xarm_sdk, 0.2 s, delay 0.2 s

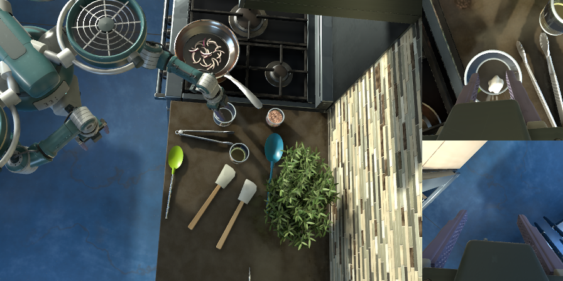R 294 23 158, 0 0 -100, 0 -100 0, 80. L 491 461 55, 33 18 -93, 49 -87 0, 42. Camera 796 -48 1703, -15 23 -96, 66 74 8
right.set_servo_cartesian([294.4, 22.6, 158.3, 180.0, 0.0, 0.0])
right.set_gripper_position(850)
left.set_servo_cartesian([491.1, 461.4, 55.0, 179.9, -22.1, 29.3])
left.set_gripper_position(447)

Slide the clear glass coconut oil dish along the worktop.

right.set_servo_cartesian([294.3, 22.7, 158.1, 180.0, 0.0, 0.0])
left.set_servo_cartesian([492.4, 461.8, 46.0, 180.0, -22.2, 29.3])
left.set_gripper_position(574)
